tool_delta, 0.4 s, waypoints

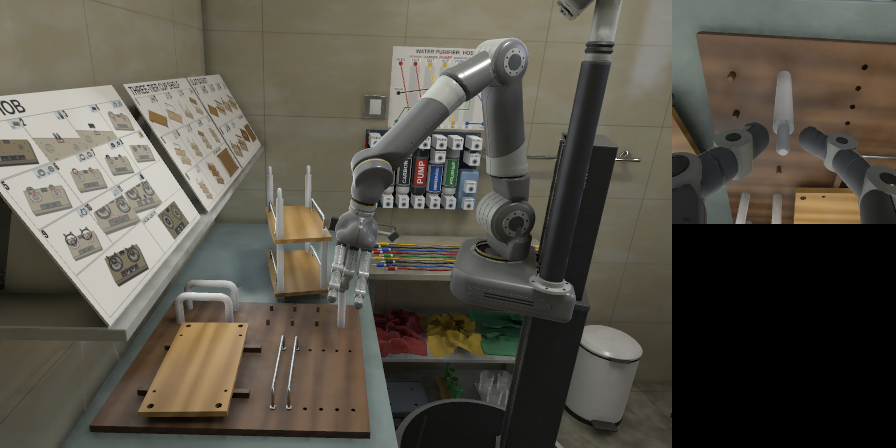R 34 497 1000, -20 98 0, 0 0 -100, 24, tips 0 -24 176, 30 117 163, 0 23 178, -30 125 157. Camera 647, 1 33 94, 100 -3 0

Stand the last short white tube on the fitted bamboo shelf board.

R500500500500500500493t500505500i500507493m500494500r500500500
